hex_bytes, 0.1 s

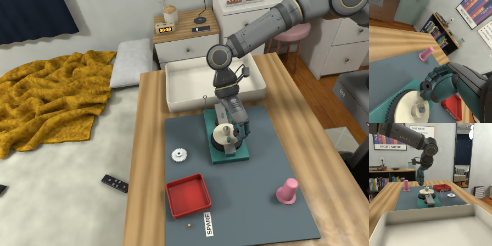R 87 522 408, 0 100 0, 29 0 -96, 22, tips 13 22 104, 21 57 105, 5 57 105. Base. Camera 634, -10 75 66, 99 14 0

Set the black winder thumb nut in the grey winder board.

87B8B488E8087FD856E8E800800800800800800800800800800800800
